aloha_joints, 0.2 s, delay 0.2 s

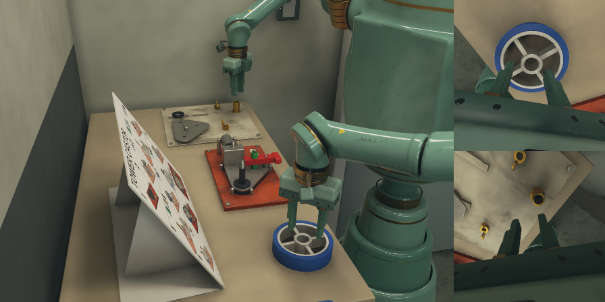R joints 71 112 -95 117 -114 73 47, 218 -547 91, -1 0 -100, -89 -46 0, 29. L joints 75 32 -89 98 103 -100 -49, 448 133 56, 0 1 -100, 54 -84 -1, 49. Torso joints 389. Base. Camera 938 689 625, -42 -77 -47, -88 48 0
[1.308, 0.562, -1.558, 1.717, 1.793, -1.748, -0.859, 0.44, 1.234, 1.958, -1.659, 2.038, -1.997, 1.271, 0.828, 0.26, 0.389, 0.000, 0.000, 0.000]

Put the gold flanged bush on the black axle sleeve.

[1.305, 0.562, -1.559, 1.715, 1.791, -1.746, -0.860, 0.44, 1.246, 1.945, -1.749, 1.941, -1.960, 1.179, 0.848, 0.26, 0.391, 0.000, 0.000, 0.000]
